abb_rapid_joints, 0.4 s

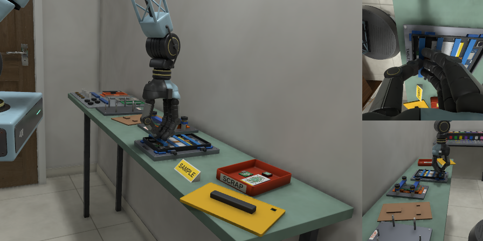R joints -17 26 12 124 -14 31 25, 528 231 66, 1 -4 -100, 96 27 0, 0, tips 0 -9 175, 30 6 178, 0 8 178, -30 6 178. Torso joints 470. Camera 333 -782 360, 25 94 -23, 97 -23 8
MoveAbsJ [-17.2,26.3,12.0,124.3,-14.2,31.1,24.8], vmax, fine, tool0;
g_MoveTo 0.0;
Set_thumb [0.0,-9.3,174.8];
Set_index [30.3,5.7,177.6];
Set_middle [0.0,8.2,177.6];
Set_ring [-30.3,5.7,177.6];
Set_torso [469.7];

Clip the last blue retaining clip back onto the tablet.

MoveAbsJ [-17.6,26.5,11.7,124.4,-14.5,30.8,25.2], vmax, fine, tool0;
Set_thumb [0.0,21.4,155.8];
Set_index [30.3,-11.2,169.1];
Set_middle [0.0,-9.4,169.8];
Set_ring [-30.3,-11.2,169.2];
